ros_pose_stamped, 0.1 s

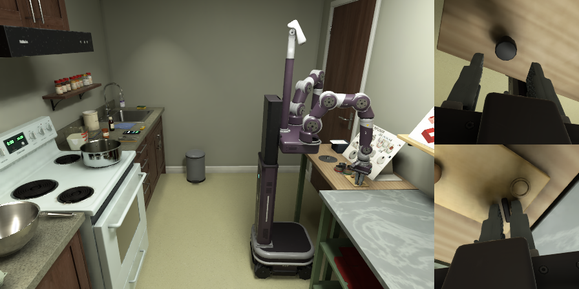R 356 -270 20, 1 0 -100, 69 -73 0, 13. L 250 343 84, 0 0 -100, 27 -96 0, 54. Base. Camera -459 -1726 808, -2 94 -35, 100 2 0
right_pose: {position: {x: 0.3564, y: -0.2696, z: 0.0200}, orientation: {x: 0.930, y: 0.369, z: 0.003, w: 0.001}}
right_gripper: {position: 0.0131}
left_pose: {position: {x: 0.2498, y: 0.3425, z: 0.0841}, orientation: {x: -0.990, y: -0.138, z: 0.001, w: 0.001}}
left_gripper: {position: 0.0539}
base: {forward: 0.0000, left: 0.0000, turn_left: 0.000}

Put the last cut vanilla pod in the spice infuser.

right_pose: {position: {x: 0.3573, y: -0.2693, z: 0.0193}, orientation: {x: 0.930, y: 0.369, z: 0.003, w: 0.001}}
right_gripper: {position: 0.0061}
left_pose: {position: {x: 0.2501, y: 0.3425, z: 0.0840}, orientation: {x: -0.990, y: -0.138, z: 0.001, w: 0.000}}
base: {forward: -0.0001, left: 0.0000, turn_left: 0.000}
